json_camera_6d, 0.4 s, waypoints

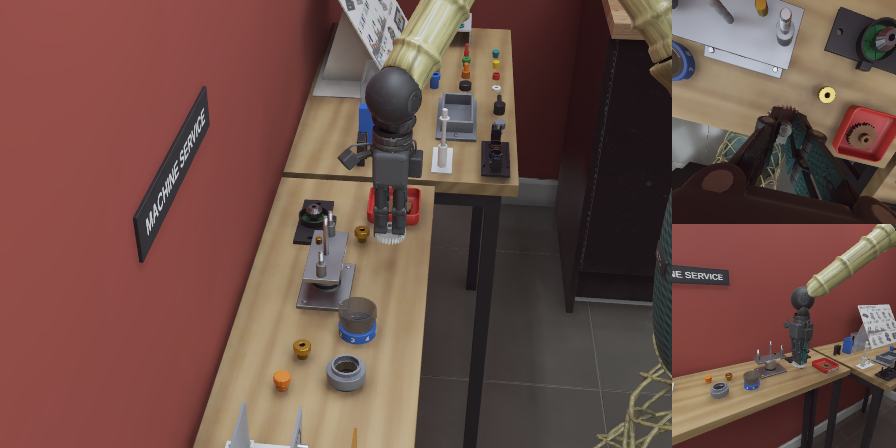R 91 -7 1642, 1 82 57, 14 -56 81, 16. Camera 1002, -1 -83 -56
{"arm": {"position": [0.091, -0.007, 1.642], "rotation": [-0.991, -0.068, 0.117, 0.135, -0.565, 0.814], "gripper": 0.016}}

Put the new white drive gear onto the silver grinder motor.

{"arm": {"position": [-0.003, -0.058, 1.532], "rotation": [-0.991, -0.067, 0.119, 0.136, -0.566, 0.813], "gripper": 0.000}}
